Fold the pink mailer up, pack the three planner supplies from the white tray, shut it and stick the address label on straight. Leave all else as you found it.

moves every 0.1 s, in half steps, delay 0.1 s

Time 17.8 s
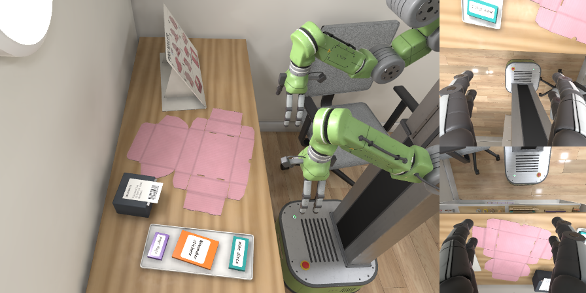C552 R567682437500600500505500400126t518426647i518574647m482574647r482426647e637647452 L569688364500600500495500600126t518574647i518426647m482426647r482574647e642649353

R502500500 L502500500
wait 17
R500500502500496500500 L498502500t500499500i500501500m500501500r500499500
R491508506502482500500t500506500i500494500m500494500r500506500 L485516495498502502500t500494500i500506500m500506500r500494500
R477520510504462501500t500512500i500489500m500489500r500511500 L468532489494506503500t500488500i500512500m500512500r500488500
R462534515508438501500t500511500i500489500m500489500r500511500 L444548483491508506500t500489500i500512500m500512500r500488500
R448542517508422501500t500509499i500489499m500489499r500511499 L426560481491508508500t500491500i500511500m500511500r500489500
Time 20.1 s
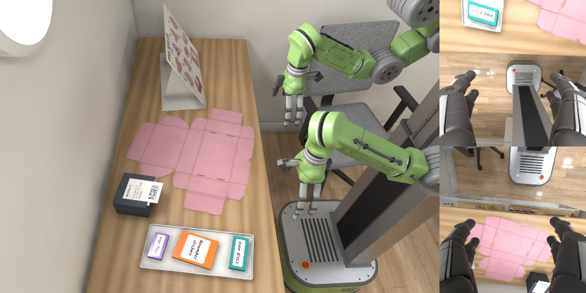C552 R564684438500600501519501402120t518432647i518568647m482568647r482432647e635648452 L566692363499600498497502600119t518568647i518432647m482432647r482568647e639651353

R440544517508416501500t500506500i500489500m500489500r500511500 L413562481492508510500t500494500i500511500m500511500r500489500
R436542517509414503500t500505500i500489500m500489500r500511500 L407558482492510512500t500495500i500511500m500511500r500489500
R433538514509414505500t500506500i500489500m500489500r500511500 L408550484492510514500t500495500i500511500m500511500r500489500
R431536512509414505500t500507500i500496500m500496500r500504500 L408542488495508515500t500493500i500511498m500511498r500489498
R429534511509414505500t500508500i500496500m500496500r500504500 L405536490497508517500t500492499i500511493m500511493r500489493
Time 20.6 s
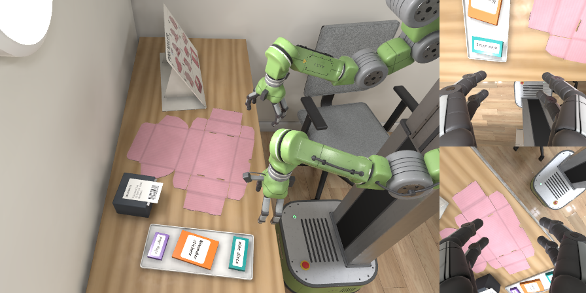C552 R546697443496600509586508450088t518445647i518549647m482549647r482451647e622652449 L540709358491599490505510599088t518555647i518451647m482451647r482549647e619659355

R424532509507414505500i500499500m500499500r500501500 L399532489497508519500t500491500i500512488m500512488r500488488
R420530506509414506500t500505500i500485499m500485499r500515499 L395526490497508519500t500491498i500512486m500512486r500488486
R418526504510414508500t500498500i500498500m500498500r500502500 L393520492499506518500t500491494i500511490m500511490r500489490
R415522503510414510500t500500499i500498500m500498500r500502500 L393512494502506520500t500491491i500504495m500504495r500496495
R413520503510414512500t500502500i500505500m500505500r500495500 L394506496502504520500t500491488i500503498m500503498r500497498
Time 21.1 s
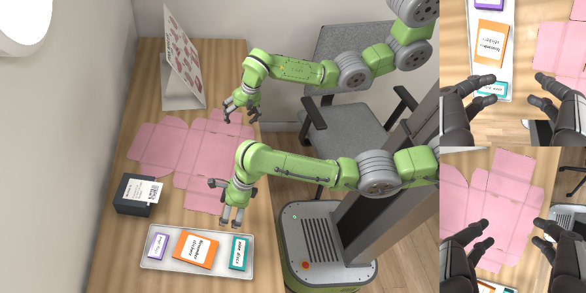C552 R526705445487599509597511520073t518452647i518541646m482541646r482459646e611653448 L514717356479597489509513599057t518542645i518469632m482469632r482531632e604659356

R413516499512414512500i500503500m500503500r500497500 L396498496502504522500t500489489
R411512500515416514500 L396490496504504522500t500492497i500505498m500505498r500495498
R408506498515416518500e447482501 L395482494506502523500t500493503i500515494m500515494r500485494
R410502498516420520500 L398476496506500523500t500505503i500500501m500500501r500500501
R427496499515436518500 L420476496505500519500t500501496i500496502m500496502r500504502
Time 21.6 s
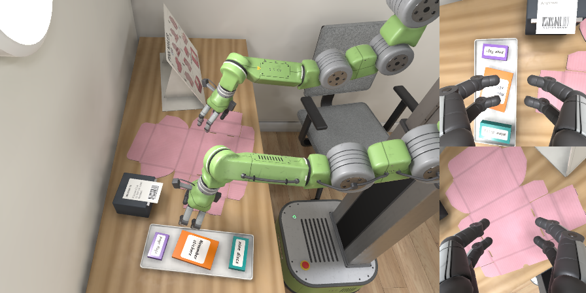C552 R499710444470595504546511588076t518454647i518546647m482546647r482454647e594649448 L482716355461592493510512599033t518528635i518479628m482479628r482521628e582650356

R447494499513452514500 L446478495503500516500t500500495
R476496500506474509500 L475488498
R496496501 Lt500496499i500509497m500509497r500491497
Lt500499500i500499500m500499500r500501500
L504496499i500499500m500499500r500501500
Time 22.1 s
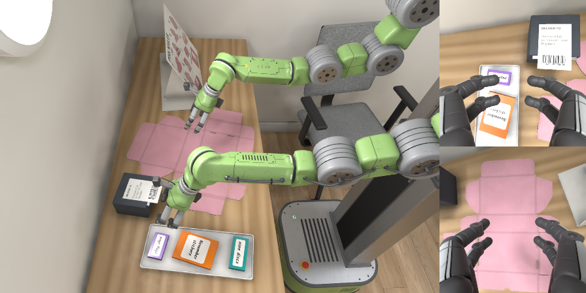C552 R489709444462593500518507598076t518454647i518546647m482546647r482454647e590648449 L471713355454588494509511599035t518527631i518476629m482476629r482524629e578647355

R500498500500500500500
hold
R502500500
hold
L504496499
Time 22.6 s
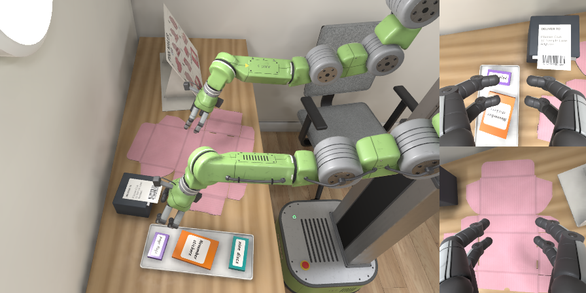C552 R488709444462593500518507598076t518454647i518546647m482546647r482454647e590648449 L471713354453588495509511599039t518528631i518473630m482473630r482527630e578647355

hold
hold
hold
hold
B500498500
B499495499
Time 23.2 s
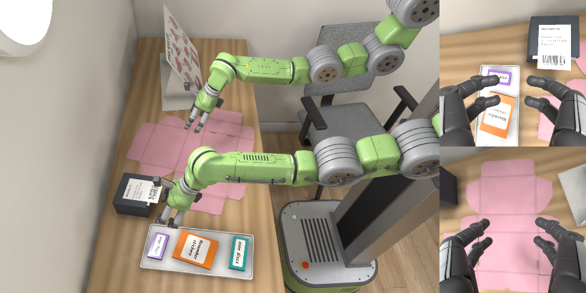C552 R489709444462593500518507598076t518454647i518546647m482546647r482454647e590648449 L471712354453588495509511599039t518528631i518473630m482473630r482527630e578647355

B498493499
B498492499
L505496503 B498491499
B498490499
B498491499
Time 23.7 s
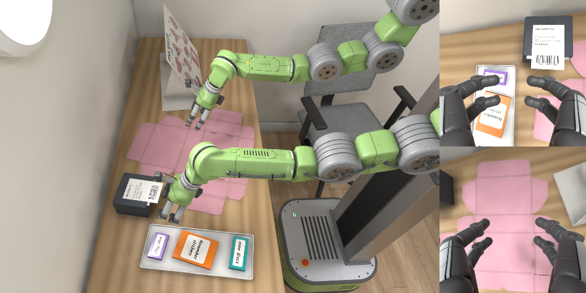C552 R489709448462593500518507598076t518454647i518546647m482546647r482454647e591648453 L472712359453588495509511599039t518528631i518473630m482473630r482527630e578647359

B499493499
B499495499
hold
hold
hold
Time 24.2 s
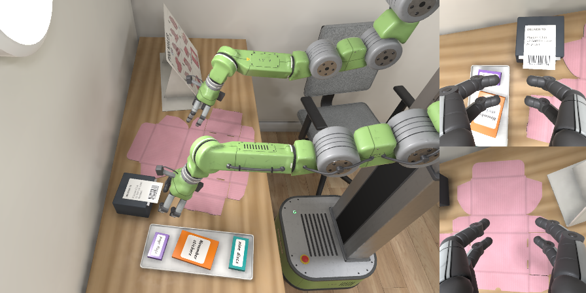C552 R490709453462593500518507598076t518454647i518546647m482546647r482454647e591648456 L472712363453588495509511599039t518528631i518473630m482473630r482527630e579647363

hold
hold
hold
hold
hold
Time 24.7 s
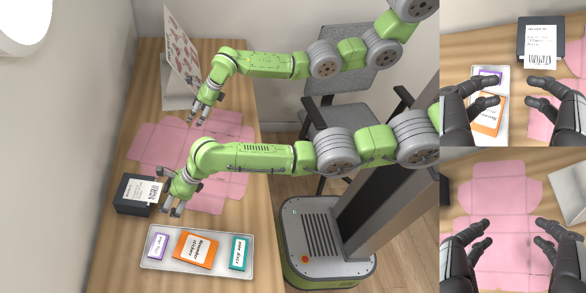C552 R490709452462593500518507598076t518454647i518546647m482546647r482454647e591648456 L472712363453588495509511599039t518528631i518473630m482473630r482527630e579647363

hold
hold
hold
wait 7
R502502500 L504502499
R502516500e496516499 L504516499e496514501
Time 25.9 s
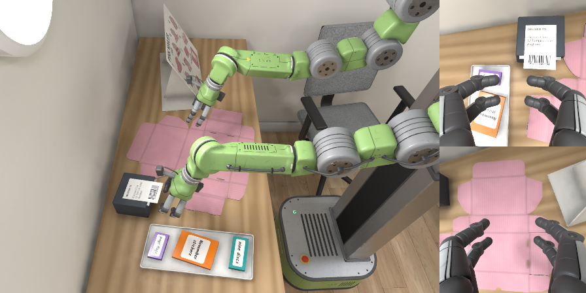C552 R490709452462593500518507598076t518454647i518546647m482546647r482454647e591648456 L472712363453588495509511599039t518528631i518473630m482473630r482527630e579647363

R502534500e496534501 L502534500e494530501
R504546499e496544501 L502546500e494540501
R502544500e496542501 L502544500e496540501
R502538500e496540501 L504538499e496540501
R502522502e496530501 L504522499e498530500
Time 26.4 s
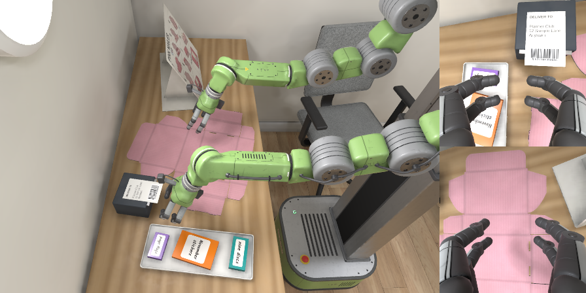C552 R490720452462593500518507598076t518454647i518546647m482546647r482454647e591657456 L472723362453588495509511599039t518528631i518473630m482473630r482527630e578655363

R504506501
hold
L502496502
hold
hold
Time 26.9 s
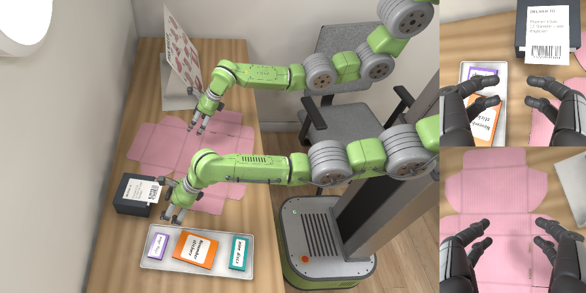C552 R490721452462593500518507598076t518454647i518546647m482546647r482454647e592661456 L472725363453588495509511599039t518528631i518473630m482473630r482527630e579659363

R507520525 L507520527t500495500i500504501m500504501r500496501
R511542551500502500500 L510540555500502500500t500494498i500507498m500507498r500493498
R515552562 L512550567t500498499i500502500m500502500r500499500
R513548563 L510548567500502502500t500498499i500505498m500505498r500495498
R515548560500502500500 L512550567t500492497i500514494m500514494r500486494
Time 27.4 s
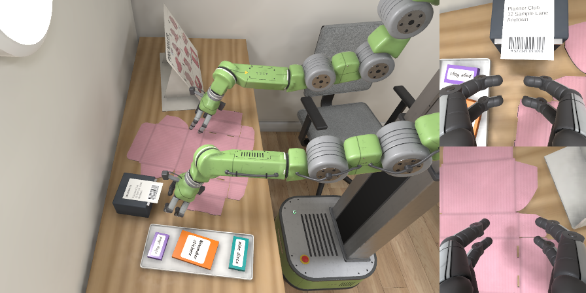C552 R492731464462593500519507598076t518454647i518546647m482546647r482454647e593664461 L474735375453588495511511599030t518524630i518477630m482477630r482523630e578660369

R514546556 L511546561502502500500t500501500i500501500m500501500r500499500
R510536533 L509534537t500502501i500496502m500496502r500503502
R506522509 L506522513i500492504m500492504r500508504
R507510493 L511512502
R512504486 L516502501
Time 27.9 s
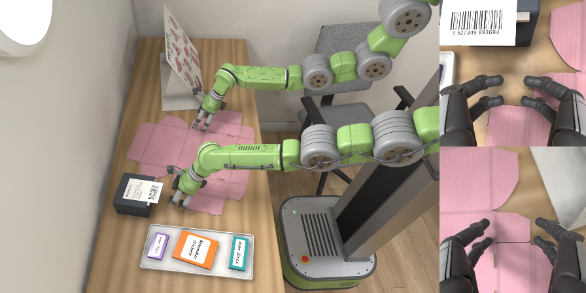C552 R494739472462593501520507598076t518454647i518546647m482546647r482454647e593667463 L475743385454588496511510599029t518523630i518478630m482478630r482522630e574657373

R527504479500498500500 L539500491500498500500
R538502475500494500500 L561500477500494500500
R546502471498492500500 L574500470500490500500
R545502469498490500500 L573500468498490500500r500501501
R543502470498490498500m500498500 L572500469498492500500r500501501
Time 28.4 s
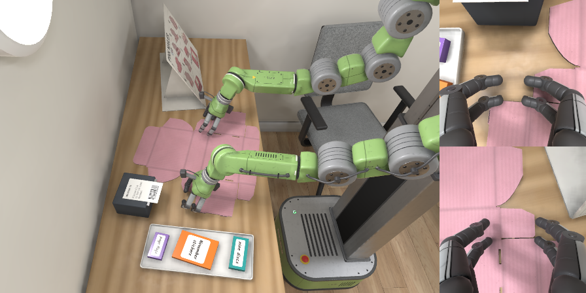C552 R502739466462592499514507599076t518454647i518546647m482547646r482454647e603670461 L489743380453588494506510599030t518523630i518477630m482477630r482523630e593672369

R542504472500492498500 L570502469500492500500
R542504472500492500500 L568504469500490500500
R544502472498492500500 L568504469500490498500
R544502472498492498500 L572502469498490498500
R544502472498490498500m500499501 L572502469498490498500
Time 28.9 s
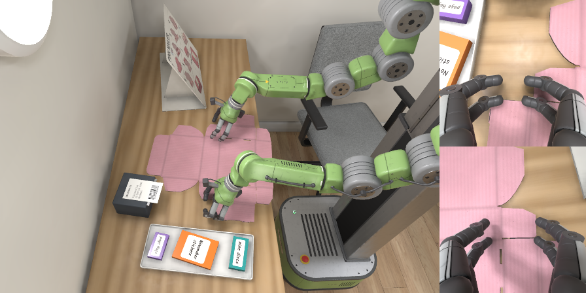C552 R512739459462592497507506600076t518454647i518546647m482546646r482454647e611672459 L505743373454588491498510600030t518523630i518477630m482477630r482523630e608679366

R544502472498490500500 L570502469498490500500r500501501
R544504472498492500500 L570504469500492500500
R544504472500492498500 L572504469500492498500
R540502474500492498500 L566500470498492498500
R522488488498494498500 L536488475498494500500
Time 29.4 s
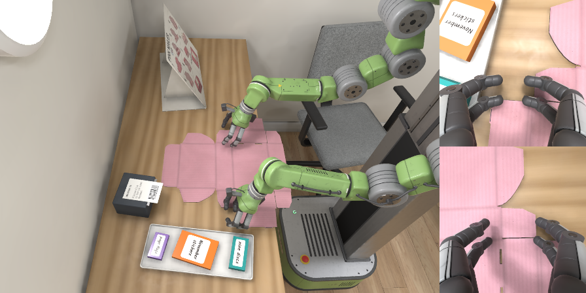C552 R522739452462592494499506600076t518454647i518546647m482545647r482454647e622673458 L523743365455588487491510599030t518523630i518477630m482477630r482524631e626683362

R500474498m500501500 L510472486502492502500t500502500i500497500m500497500r500502500
R485470482500500490500 L520460521513474504500
R482474455504500479500e439470487 L549462556528454507500e516500501
R483476438506498475500 L566464569534444510500e554502494
R488482435506498475500 L577470567537442512500e563502487
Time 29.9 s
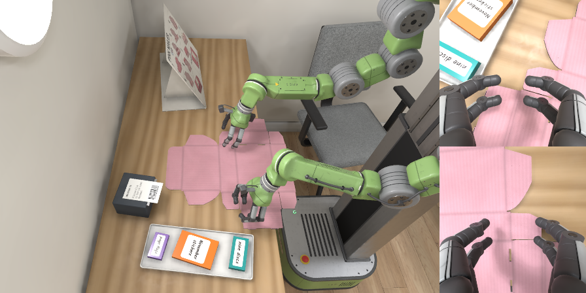C552 R521734445472596495497505600076t518454647i518546647m482546647r482454647e617670457 L532735370455588488466496594035t518525630i518475630m482475630r482525631e634684362

R494492436506500475500 L586478559539440511500e565500480
R499502437506500475500 L591486554540440509500
R500526455504500475500 L594492548540440507500
R498546476504498477500 L596494545542440507500
R499540492501498486500 L596496545542440507500
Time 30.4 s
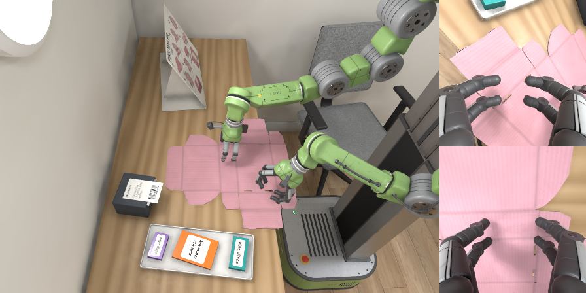C552 R520737431496600499498500600076t518454647i518546647m482546647r482454647e599663450 L555730385452587493425463555035t518525630i518474630m482474630r482526631e651683355

R500522498 L598496545540442505500
R504514501 L600498545537446503500
R504510501500500500500 L593506542535452504500
R504510501 L568540536523470502500
L538568528
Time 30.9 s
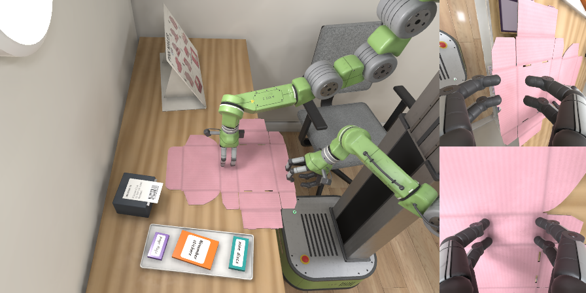C552 R520741430500600500497500600076t518454647i518546647m482546647r482454647e593662448 L580731397449586498414449500035t518525630i518474630m482474630r482526631e659681339

L515552518
L505518507
Rr500499500
L502500500
Rm500499500 L500504502
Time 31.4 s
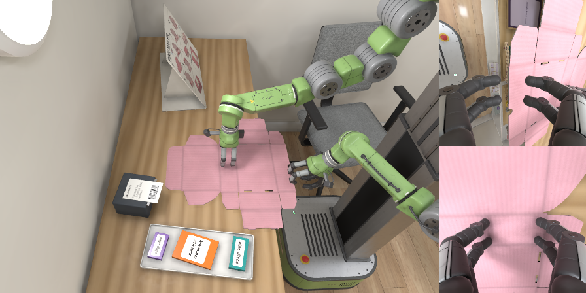C552 R520741430500600500497500600076t518454647i518546646m482546647r482454646e593662448 L583740400450586498414450497035t518525630i518474630m482474630r482526631e657682337

R504512501 L497520507
R504514501r500499501 L492536510
R505518503 L479538510
R505520503r500498501 L467528508
L456514504
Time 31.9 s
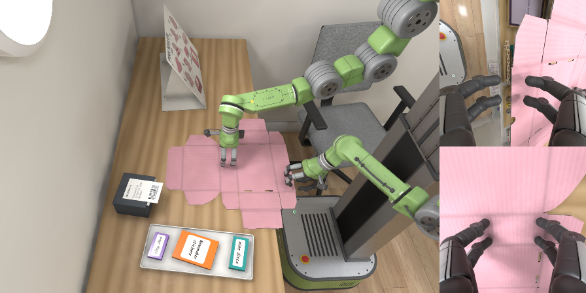C552 R520741430500600500497500600076t518454647i518546646m482547646r482455646e592662448 L579747402450586498414450498035t518525630i518474630m482474630r482526631e655685341

L453498500
Rm500498501 L467462500501500496500
Ri500499501 L484426499501500492500
L486412501501500492500
Rr500498502 L480410502499500492500
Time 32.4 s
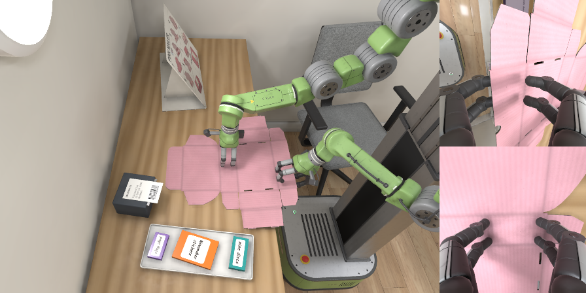C552 R520741430500600500497500600076t518454647i518546646m482547646r482454646e592662448 L572738402453588499412453497035t518525630i518474631m482474631r482526631e654685346

L469412500498500490500m500501500
Rr500497502 L459416499500498490500i500501500
R505522503500500500500 L451420501500498490500
Rm500498501r500497501 L443424500498500490500
L437430499498500490500i500502499m500502499
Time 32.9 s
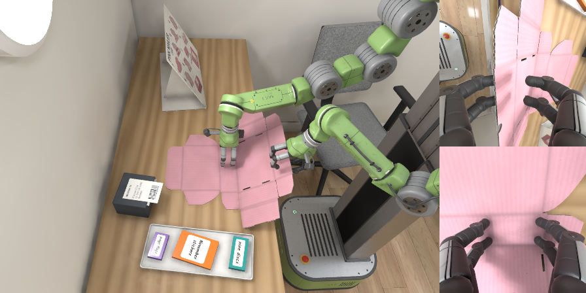C552 R520741430500600500497500600076t518454647i518546647m482546647r482454647e592662448 L561714401461592499408461497036t518526630i518474631m482474631r482526631e643682359

L431438498500500490500
L424446498500500490500
L418452499499500492500
L414460499499498492500m500502499
Rr500497501 L427472499501498492500
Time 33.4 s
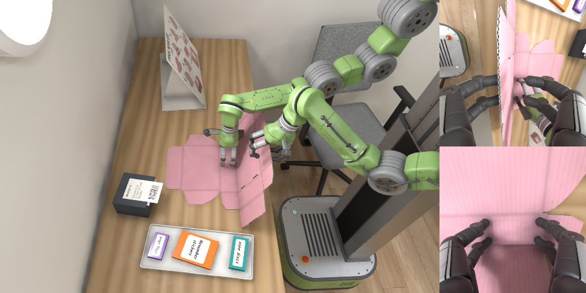C552 R519741430500600500498500600076t518454647i518546647m482546647r482454647e592662448 L543701401468595499405468498035t518526630i518474631m482474631r482526631e626676368

L488496500500500500500i500502499
Rr500497500 L555520502499500506500
L588538502500500510500
Rm500498500 L587548500500500510500
Rr500497501 L580558502500500510500
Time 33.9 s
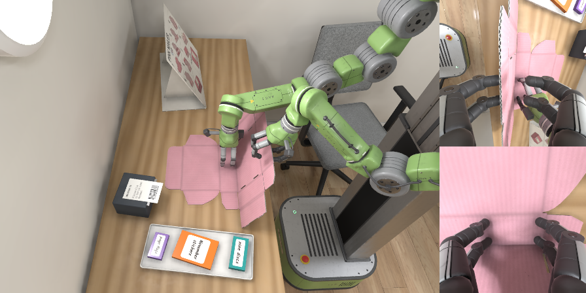C552 R519741430500600500497500600075t518454647i518546647m482546647r482454646e592662448 L549704401466594499406466497034t518526630i518475630m482475630r482526631e628676368

R507516503 L572566503500500510500i500499501m500499501
R509492504 L565574502499500508500
R512466508i500501500 L557578502499500508500
R516442509m500501500r500501500 L545570502501500508500
R528438511 L535558500501500506500
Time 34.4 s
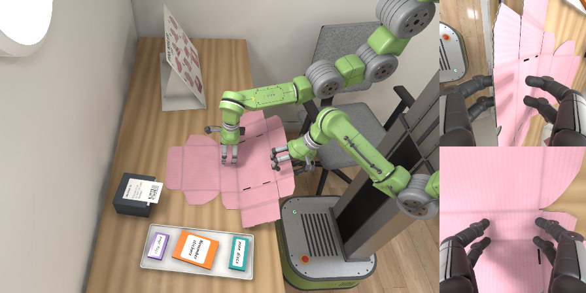C552 R521735432500600500497500600076t518454647i518546647m482544647r482451647e596661449 L567724402457590498410457497035t518525630i518475631m482475631r482526631e650684352

R548460507r500503499 L527552501501502506500
R562486505 L520554500501502506500
R566508504 L516556501501500506500
R560524503 L512558500499500506500
R541544503 L506558501499500506500
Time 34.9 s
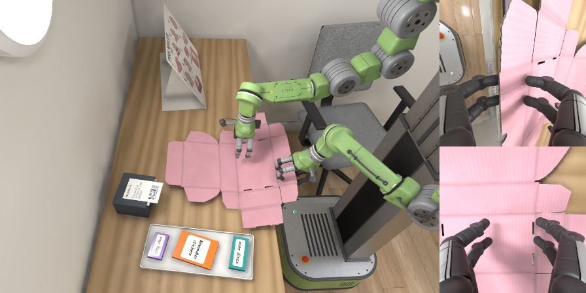C552 R534731433499600500497500600076t518454647i518546647m482545647r482454646e608662452 L572738402453588498412453497035t518525630i518475631m482475631r482526631e654685347

R520556500 L504554499501500506500
R506548499 L502534500
R502530500
R502522502
R504526501
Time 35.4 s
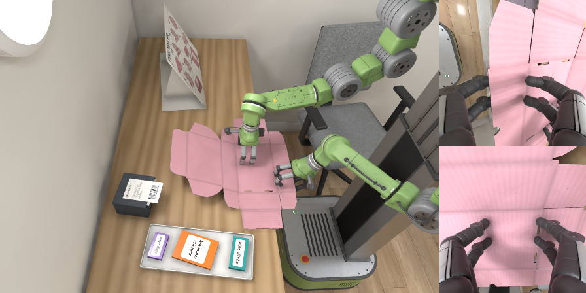C552 R538741433500600500497500600077t518454647i518547646m482546646r482454646e612667452 L572747402450587499413450497035t518525630i518475631m482475631r482526631e654686345

hold
R505526503m500500501
Ri500498501r500499502
Rt500499500
hold
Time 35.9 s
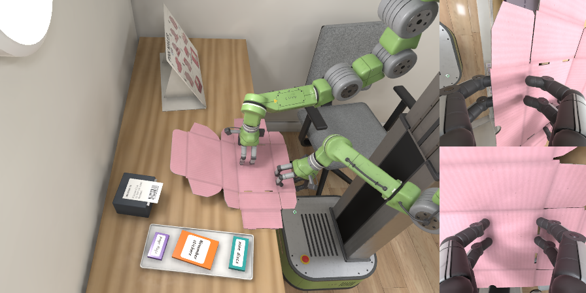C552 R538741433499600500497500600077t518454647i518547646m482546646r482455646e611667452 L572747402450587499414450497035t518525630i518475631m482475631r482526631e654686345

hold
Ri500497501m500499501r500498502
L494502503
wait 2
Ri500497501
Rr500498502
Ri500496501m500499502r500497502 L496490499500500498500
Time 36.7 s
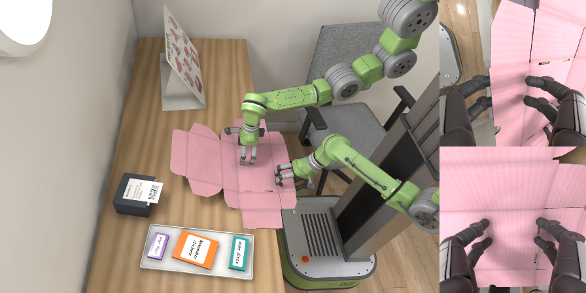C552 R538741433500600500497500600077t518454647i518547646m482546646r482455646e611667452 L572747402450586499414450497035t518525630i518475631m482475631r482526631e654686346

L495468497501502494500
L489452498500502490500
L478446500500500488500i500501499m500501499
Rm500500501 L464450501500500488500
Rr500497501 L453458500500500490500i500504497m500504497
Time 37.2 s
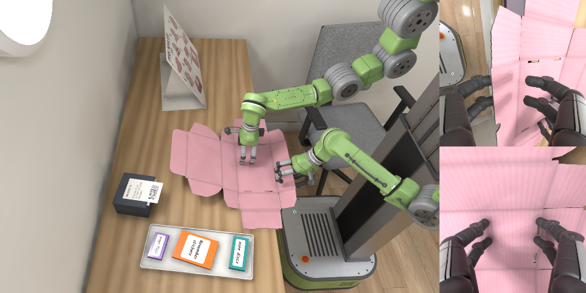C552 R538741433500600500498500600077t518454647i518546647m482546647r482454647e611667452 L571739401455589499411455498038t518525630i518472632m482472632r482526631e653685348

Ri500496500 L447468500500500490500
L439480501500500490500i500506497m500506497
L437494501498500488500i500506497m500506497
L437506499498498488500m500506497
L443516498500498490500i500506497m500506497
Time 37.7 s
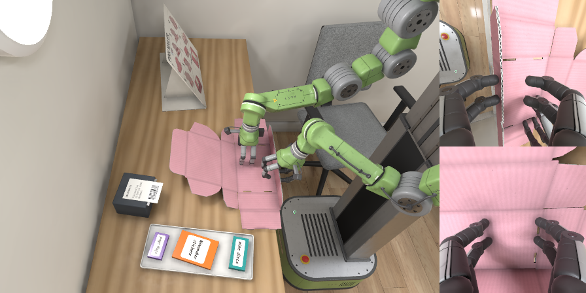C552 R538741433500600500498500600076t518454647i518545647m482546647r482454647e611667452 L558732401464593499407464498037t518526630i518472631m482472631r482526631e643686359

Ri500498500m500501501 L451526499501500492500m500506498
Rm500501500r500497500 L465526500i500504499m500505499
L482516499500500498500i500503501
Ri500499500m500501500 Li500502502
Lm500503502
